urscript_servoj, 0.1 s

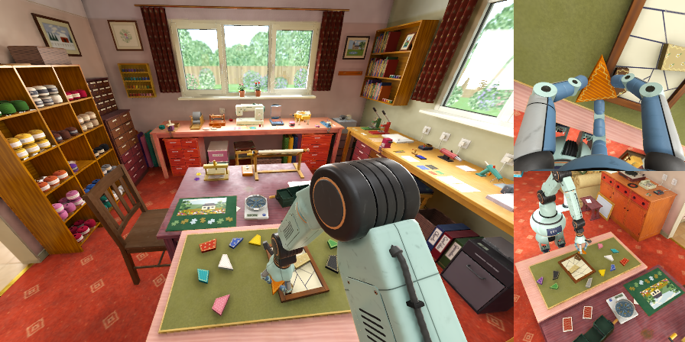R joints -10 34 117 -2 16 104, 459 82 85, 14 3 -99, -4 -100 -3, 39, tips 0 -28 147, 24 13 147, -24 13 147. Torso joints 317. Base. Head -6 30. Camera 59 201 794, 86 -9 -50, -10 -99 0
servoj([-0.1728, 0.5965, 2.0495, -0.0393, 0.2732, 1.8172])
rq_move(184)
set_thumb([0.000, -0.028, 0.147])
set_index([0.024, 0.013, 0.147])
set_middle([-0.024, 0.013, 0.147])
set_torso([0.317])
set_base([0.000, 0.000, 0.0000])
set_head([-0.1023, 0.5208])

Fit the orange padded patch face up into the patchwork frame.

servoj([-0.1154, 0.6040, 2.0287, -0.0374, 0.3196, 1.9246])
rq_move(211)
set_thumb([0.000, -0.025, 0.146])
set_index([0.021, 0.011, 0.146])
set_middle([-0.020, 0.011, 0.145])
